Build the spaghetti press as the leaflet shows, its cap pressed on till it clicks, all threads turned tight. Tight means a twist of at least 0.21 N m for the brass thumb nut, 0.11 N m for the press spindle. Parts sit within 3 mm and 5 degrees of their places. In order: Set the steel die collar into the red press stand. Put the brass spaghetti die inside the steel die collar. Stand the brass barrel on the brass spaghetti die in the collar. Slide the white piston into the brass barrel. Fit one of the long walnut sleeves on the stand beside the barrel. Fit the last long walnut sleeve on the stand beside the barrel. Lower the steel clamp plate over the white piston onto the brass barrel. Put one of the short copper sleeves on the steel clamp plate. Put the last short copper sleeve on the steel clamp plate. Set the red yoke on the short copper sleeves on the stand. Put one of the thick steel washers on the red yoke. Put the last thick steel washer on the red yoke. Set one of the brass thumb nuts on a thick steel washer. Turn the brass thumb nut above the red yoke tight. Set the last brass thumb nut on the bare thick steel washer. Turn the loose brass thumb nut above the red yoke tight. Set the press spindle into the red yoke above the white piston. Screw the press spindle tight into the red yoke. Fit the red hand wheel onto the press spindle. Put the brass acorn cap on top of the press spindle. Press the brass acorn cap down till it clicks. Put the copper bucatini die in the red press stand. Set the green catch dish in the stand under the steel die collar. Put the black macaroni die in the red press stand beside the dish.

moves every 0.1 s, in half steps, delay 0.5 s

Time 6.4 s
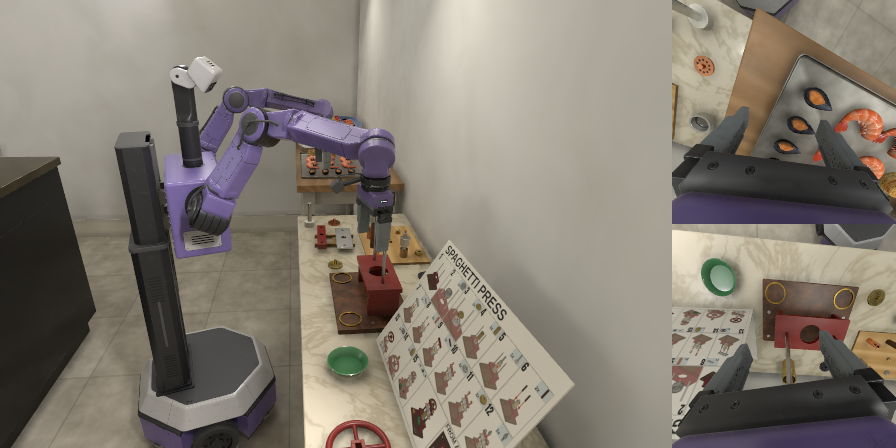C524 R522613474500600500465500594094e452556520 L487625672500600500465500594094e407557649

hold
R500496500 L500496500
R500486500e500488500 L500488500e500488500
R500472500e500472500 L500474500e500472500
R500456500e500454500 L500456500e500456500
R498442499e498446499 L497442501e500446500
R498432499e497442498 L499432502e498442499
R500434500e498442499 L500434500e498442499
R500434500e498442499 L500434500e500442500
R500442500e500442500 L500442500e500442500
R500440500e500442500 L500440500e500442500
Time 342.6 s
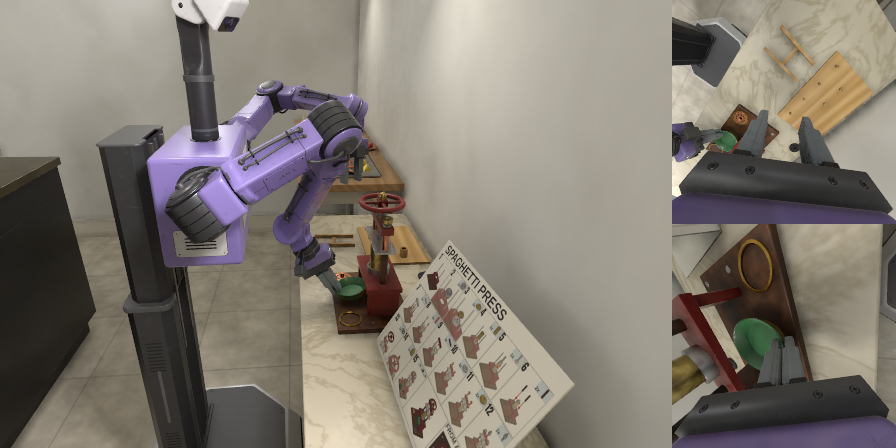C524 R508660491554584501416554501006e500544449 L512606563500600500581500558044e446549616

R512504500
hold
hold
hold
hold
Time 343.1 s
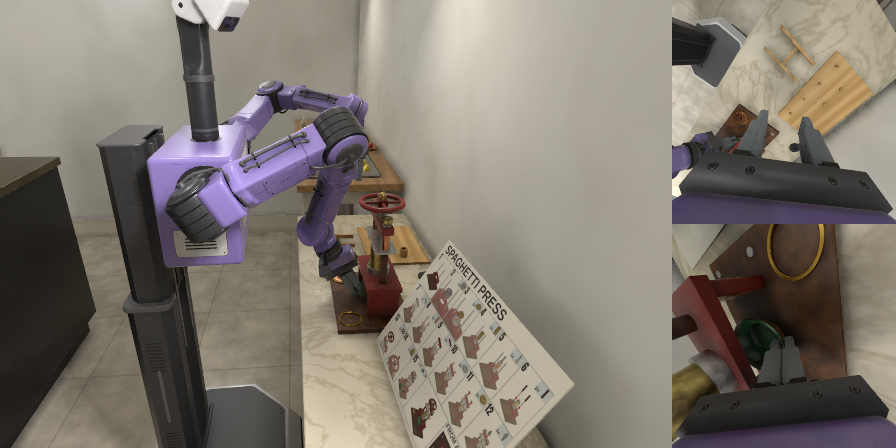C524 R518661492554584500416554501006e501545446 L512606563500600500581500558044e446549616

hold
R500502500500500500510
hold
hold
hold
R500498500499500497500
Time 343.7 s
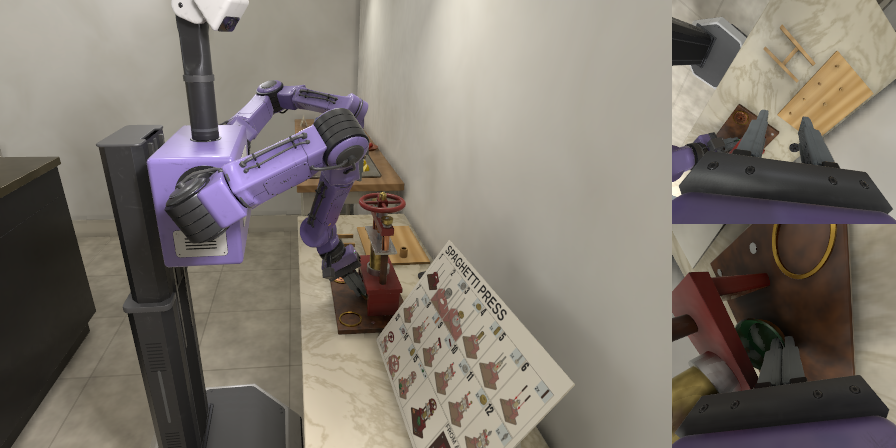C524 R519661492554584501416554501006e501546446 L512606563500600500581500558044e446549616

R503496499501500491500
R504494500501500487500
R506494501501500484500
R506494501500500486500
R506494501500500488500
R504496500501500491500
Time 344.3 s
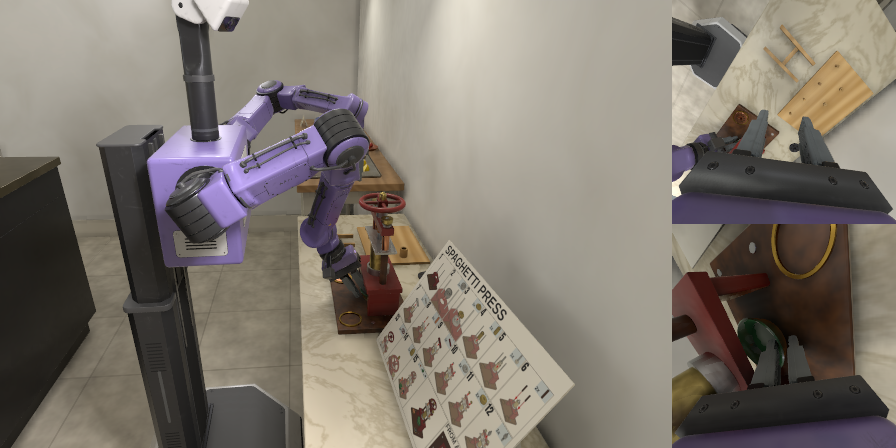C524 R519661492555584500416555501016e501546447 L512606563500600500581500558044e446549616

R503498499500500493500
hold
hold
hold
R493492500 L506494494
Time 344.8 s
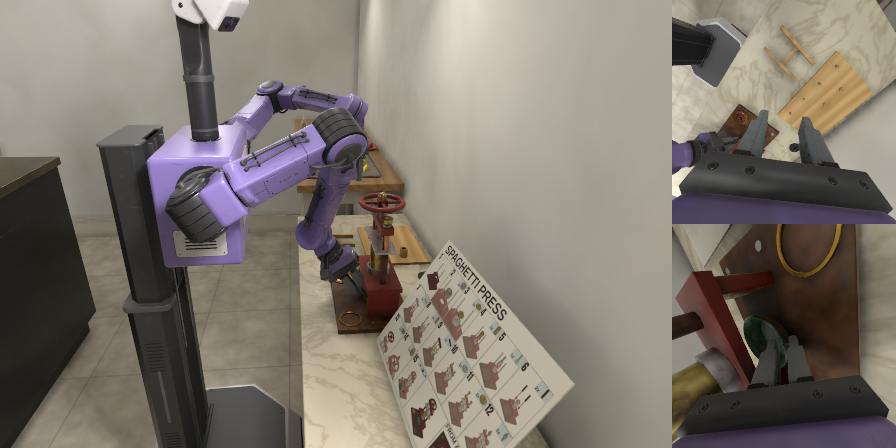C524 R520660493562578501422562501016e500546450 L512606564500600500581500558044e446549616

R484486499 L517494487498500499500
R472476499 L538512474497500498500e536498485
R463470498 L555538461495500497500e554506477
R463470498 L573562451493500496500
R466474498 L582576445492500495497
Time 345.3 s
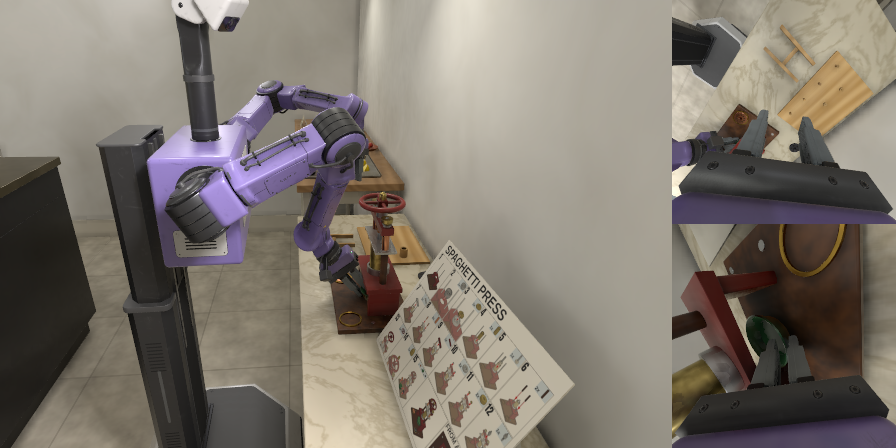C524 R520660493564577501423564501016e500546451 L512606563500600500581500558044e446549615

R477472500e491480492 L589582440493500493500
R488460500 L590584439493500493496
R496436500 L591584437493500493500
R500412500 L590584436491500492500
R500388500e462426432 L591584437491500492500e577548442
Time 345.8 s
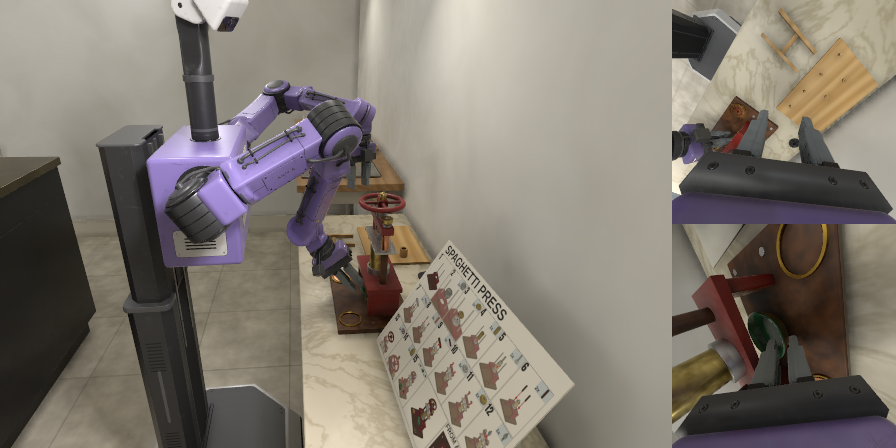C524 R515655492564577501423564501016e497541452 L521611558501600498581500558044e457550611

R501374498e457424419 L590584439491500492497e573556440
R502368489e452428404 L590584439491500492500
R506370475499502502504e447436389 L591584437491500492500
R510382450501504510500e450456360 L591586437491500492500
R514400424502508520505e455482335 L591584437491500492497
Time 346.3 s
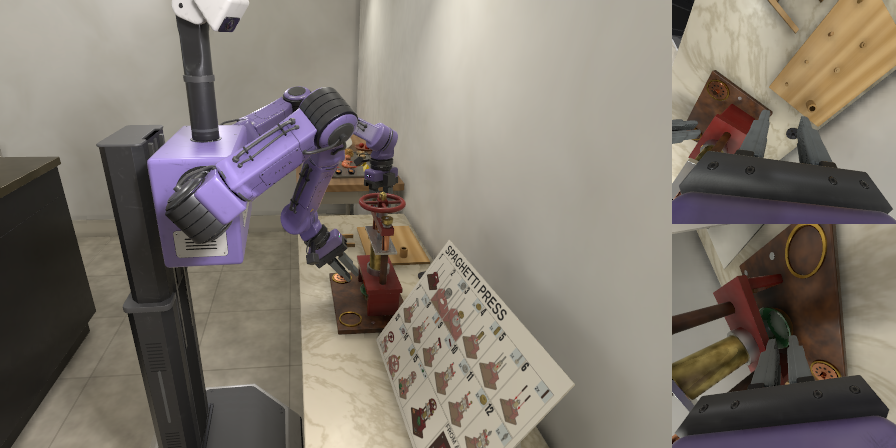C524 R513644492564577501423564501016e493532445 L538628546504600493581501558040e473555600

R521426398503510530500e461510317 L585580440493500493500
R525450381504512535504e461536317 L576574446494500491500
R526468372504512538500e457556324 L556564460
R523478368504514538504e451570337 L535552477
R522482367503514537500e446578356 L518534490
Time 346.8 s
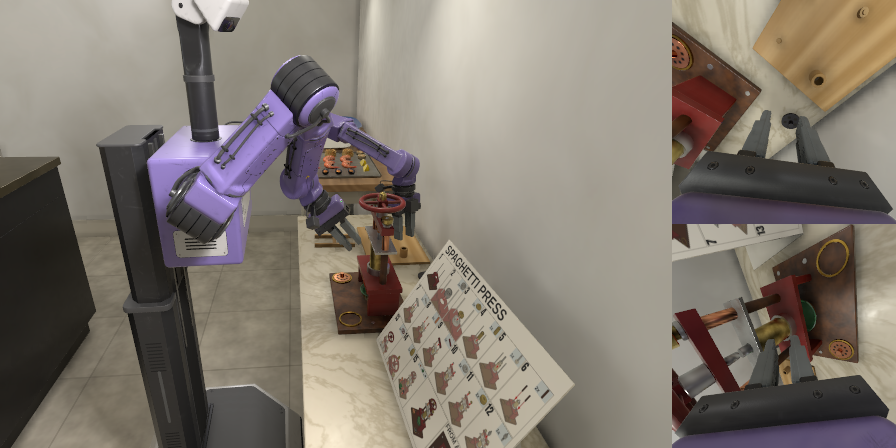C524 R513619488562578500422562502025e484521421 L556644534508599487581501558034e487568585

R522484367503512537504 L507518497
R522484367503512537500
R523484366503512537504e448580413
R523482366503514537500e458586427
R522482367503514537503e466582441
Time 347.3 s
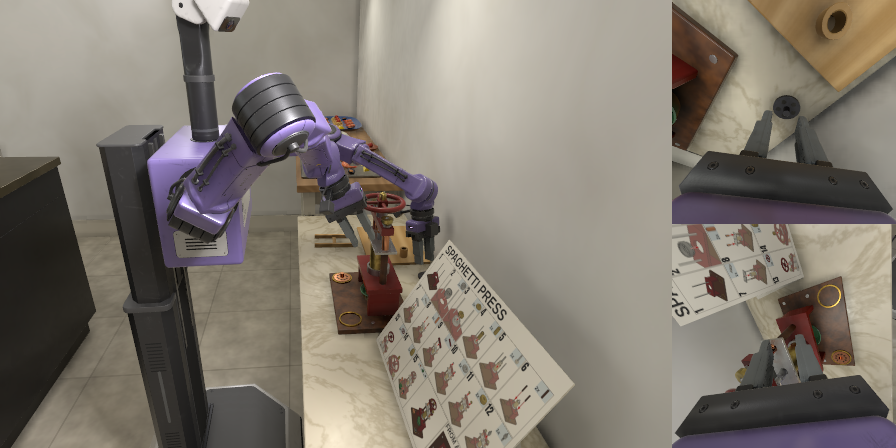C524 R518610465543591499410542510033e475531387 L568657525511598484582500558034e492578573

R523484373502512534500e474568458
R521488383501510532500e482552472
R517500409500508526500e493538484
R510512438500506519500
R505518465
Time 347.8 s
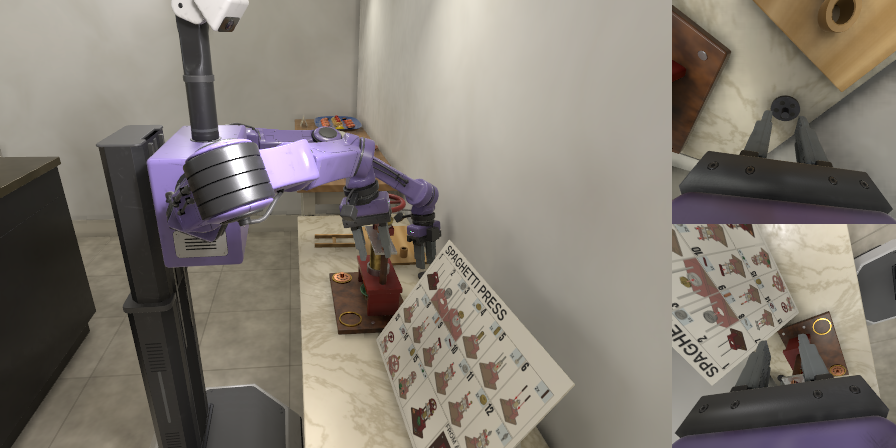C524 R523606439519598499404519518044e465548369 L569659525512598484582500558034e492579572

hold
R501506494 L500500500
hold
hold
hold
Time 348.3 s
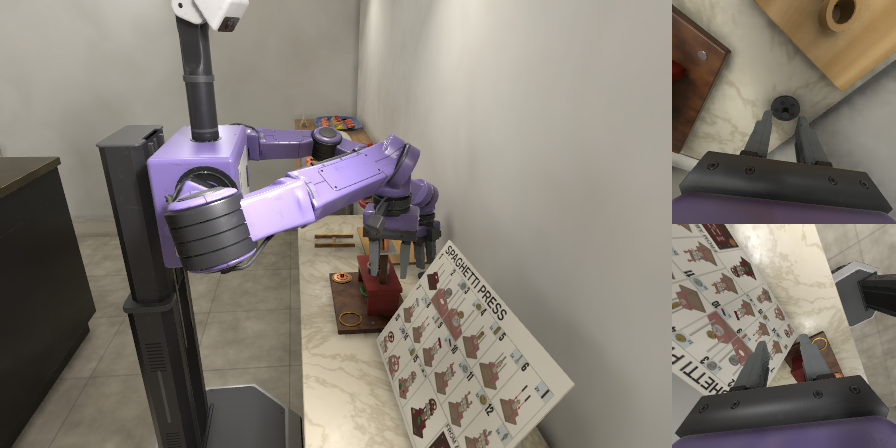C524 R526605421501600501403501524044e462556365 L569659525512598484582500558034e492579572

L503514499
L504526498
L504536498
L503538499
L502530501
L500520500
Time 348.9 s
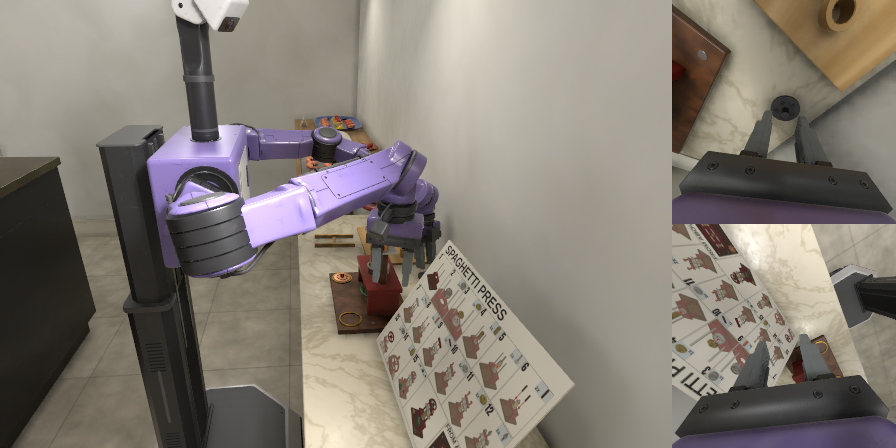C524 R526606419500600500403500525044e463556365 L569659525512598484582500558034e492579572

hold
hold
hold
L500500500499498502466
hold
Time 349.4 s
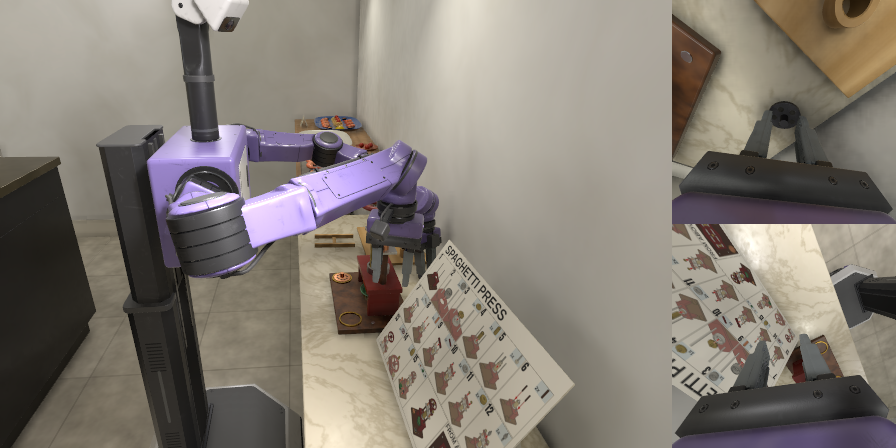C524 R526606419500600500403500525044e463556365 L570665525512598484582500558034e493583570

hold
L500500500500500500500
hold
hold
hold
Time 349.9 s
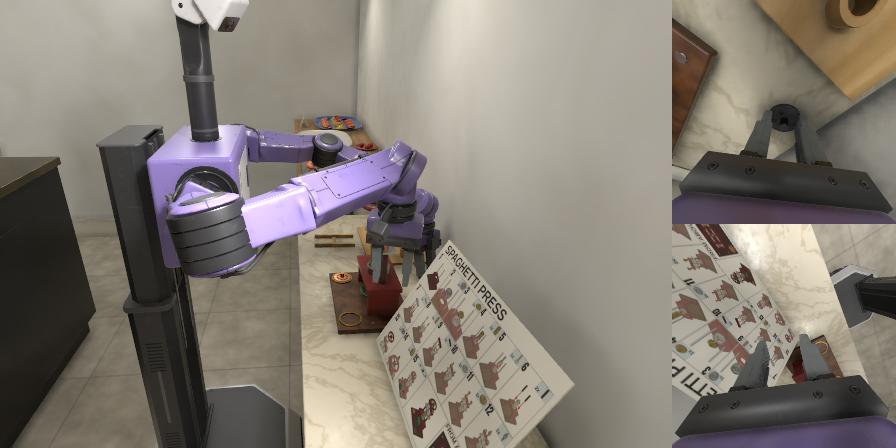C524 R526606419500600500403500525044e463556365 L570666525512598483581500558034e493583569

hold
hold
hold
L500482500
L500462500
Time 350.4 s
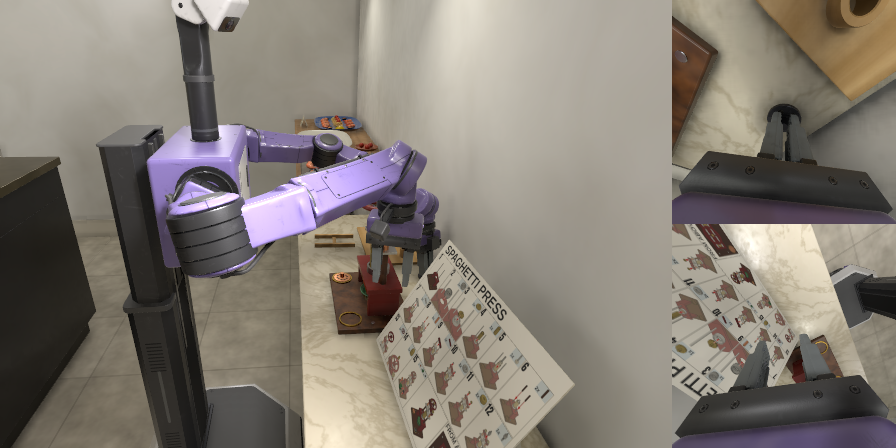C524 R526606419500600500403500525044e463556365 L570666525512598483581500558011e493583569

L500430500
L500402500e495450527
L498378499
L498362499
L498358492
L496358481
L490366456500496500500e494436487
L485376434500492500500
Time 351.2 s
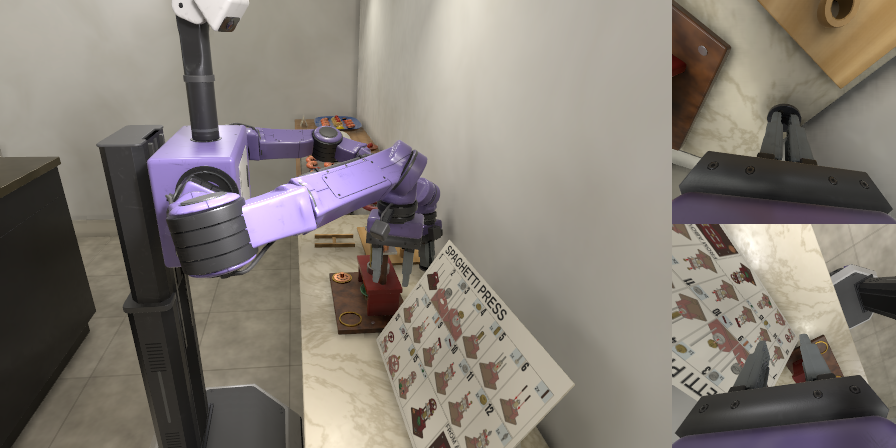C524 R526606419500600500403500525044e463556365 L570650525512598483581500558011e492576573

L479396409500488500500
L477412394500486500500
L474426380500486500500
L472434374500486500500e503466419
L472436372500486500500
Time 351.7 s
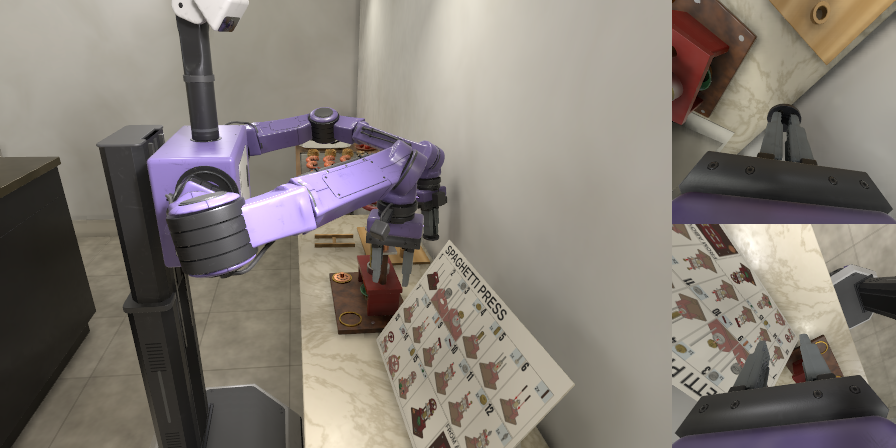C524 R526606419500600500403500525044e463556365 L569626520512598484580500560011e491562573

L471438373500484500500
L467438376500484500500
L459436377498484499500
L446434386498484499500
L429432399498482499500e477460443
